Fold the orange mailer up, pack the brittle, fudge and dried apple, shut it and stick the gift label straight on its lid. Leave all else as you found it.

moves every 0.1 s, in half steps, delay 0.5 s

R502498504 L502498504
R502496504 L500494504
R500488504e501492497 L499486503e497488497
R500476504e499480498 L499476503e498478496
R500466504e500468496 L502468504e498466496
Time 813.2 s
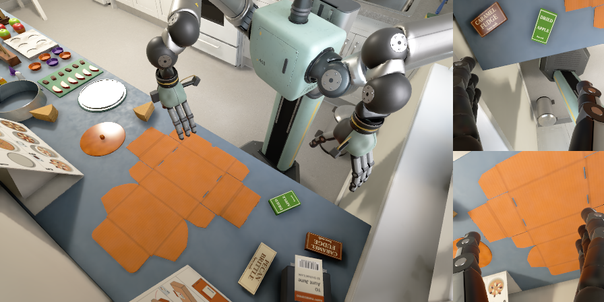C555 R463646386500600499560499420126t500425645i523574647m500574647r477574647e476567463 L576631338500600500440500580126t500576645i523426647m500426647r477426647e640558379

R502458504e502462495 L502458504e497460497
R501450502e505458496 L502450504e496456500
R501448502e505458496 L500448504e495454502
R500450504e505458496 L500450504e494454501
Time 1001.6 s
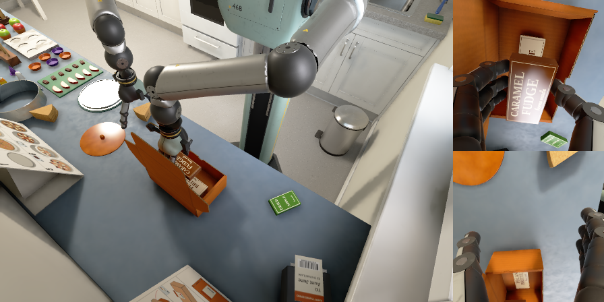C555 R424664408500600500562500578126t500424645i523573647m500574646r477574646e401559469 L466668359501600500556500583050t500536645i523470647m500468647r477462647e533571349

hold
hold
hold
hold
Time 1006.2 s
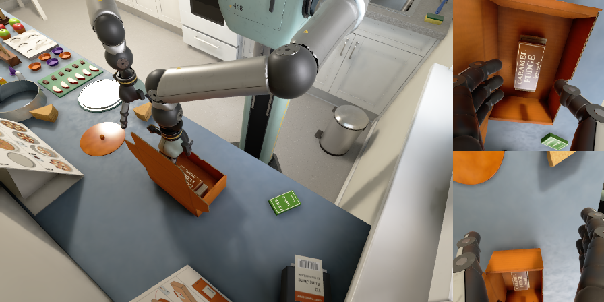C555 R424664408500600500562500578126t500424645i523573647m500574646r477574646e401558469 L466670358501600500556499583068t500544645i523458647m500459647r477458647e533572350

L619508475499580498500e597474478
L619508475499580498500e602482485
L618508473502580499500e604480491
L621510473502580499500e606494498
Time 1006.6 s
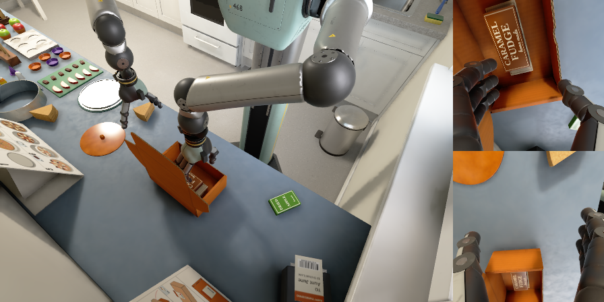C555 R425664408500600500562500579126t500424645i523573647m500574646r477574646e401558469 L490672353500600500591500541085t500552645i523449647m500449647r477449647e554568340

L622508472500582500500e619508506
L621508473500582500500e619524516
L621506473499582498500e621518525
L616508474499580498500e615522534
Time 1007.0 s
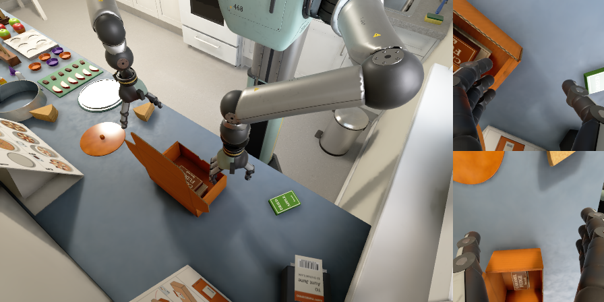C555 R424664408500600500562500578126t500424645i523573647m500574646r477574646e401559469 L515674347500600500598500482091t500555645i523447647m500447647r477447647e576564336

L610508476499576498500e606520540
L570504488502548499500
L522500497500516500500
hold
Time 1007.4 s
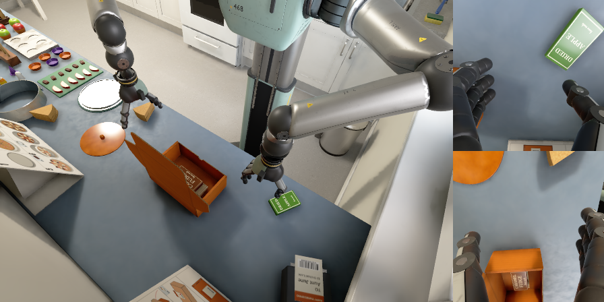C555 R425664408500600500562500578126t500424645i523573647m500574646r477574646e401558469 L542676341500600500570500429091t500555645i523446647m500447647r477447647e604566339

hold
hold
hold
L501496504
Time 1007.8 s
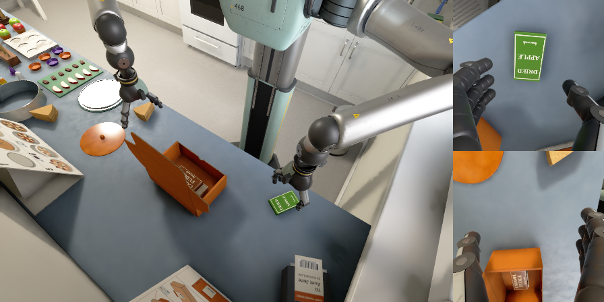C555 R425664408500600500562500578126t500424645i523573647m500574646r477574646e401559469 L557678338500600501540501409091t500555645i523446647m500447647r477447647e619569345

hold
hold
hold
L503524505t500494500i500503500m500502500r500503500
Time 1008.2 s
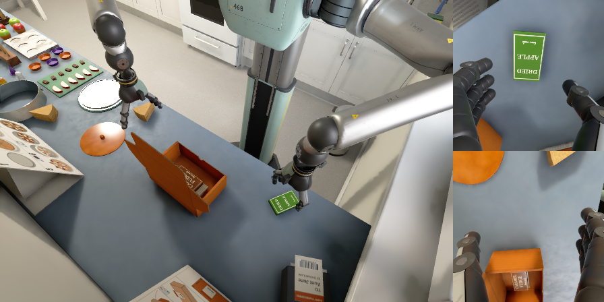C555 R424664408500600500562500578126t500424645i523573647m500574646r477574646e401559469 L557678338500600500540500409091t500555645i523446647m500447647r477447647e619569345

L509552509t500492500i500504500m500504500r500504500
L510564507t500494500i500504500r500504500
L505564504t500498500i500504500m500504500r500505500e484536494
L503564505i500504500m500504500r500505500e482542495
L501560504t500499500i500504500m500504500r500505500e478534493
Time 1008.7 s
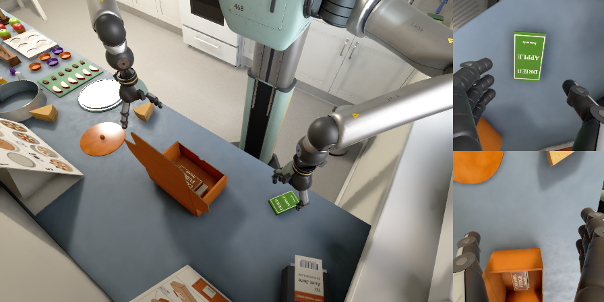C555 R424664408500600500562500578126t500424645i523573647m500574646r477574646e401559469 L557678338500600500541500409091t500555645i523446647m500447647r477447647e619570345

L500536503t500498500i500504500m500504500r500505500
Lt500497500i500505500m500505500r500505500
Lt500496500i500505500m500505500r500505500
Li500505500m500505500r500505500
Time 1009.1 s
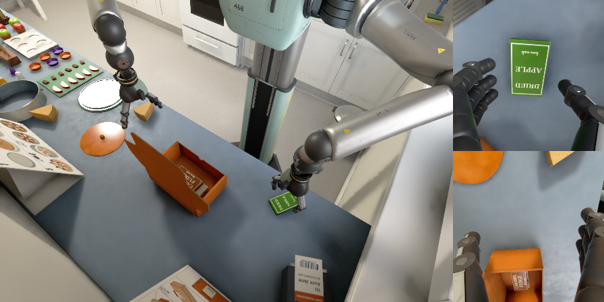C555 R425664408500600500562500578126t500424645i523573647m500574646r477574646e401559469 L558692339501600500541500409081t500550645i523451647m500451647r477452647e616577344

Lt500496500i500505500m500505500r500505500
Li500505500m500505500r500505500
Lt500495500i500505500m500505500r500505500
Lt500495500i500505500m500505500r500505500
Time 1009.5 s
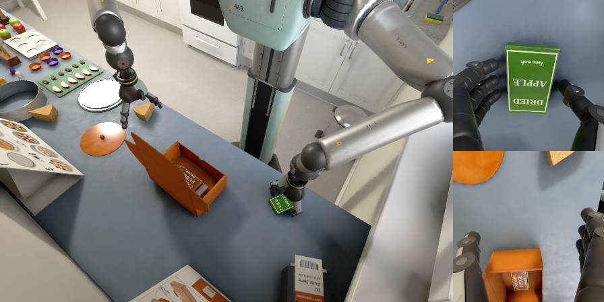C555 R424664408500600500562500578126t500424645i523573647m500574646r477574646e401559469 L558698339500600501540500408076t500548645i523455647m500455647r477456647e614579344

Lt500495500i500505500m500505500r500505500
Lt500495500i500505500m500505500r500505500
Lt500495500i500505500m500505500r500505500
Lt500495500i500505500m500505500r500505500
Lt500499500i500505500m500505500r500501500
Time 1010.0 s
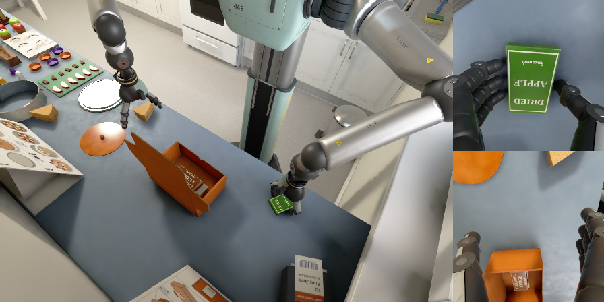C555 R424664408500600500562500578126t500424645i523573647m500574646r477574646e401559469 L558698339500600501540501408065t500542645i523460647m500460647r477462647e614579344

Li500505500m500505500
Lt500497500i500501500m500501500r500502500
Lt500489498i500504499m500504499r500505499
Lt500482497i500507499m500507499r500509499
Lt500481496i500509499m500509499r500510499
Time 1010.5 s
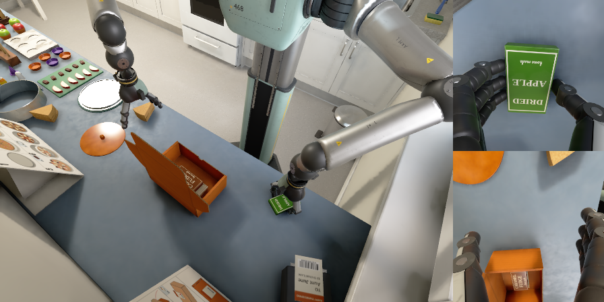C555 R424664408500600500562500578126t500424645i523573647m500574646r477574646e401559469 L558698339500600501540500409054t500537645i523465646m500465646r477465646e614579344

Li500511498m500510498r500511498
L504496502m500511498
L503462500
L498424501
L483400504500504500500
L465398510499510498500
L436412516499520498500e453462475
L412432521502532499500
L397450521502540499500
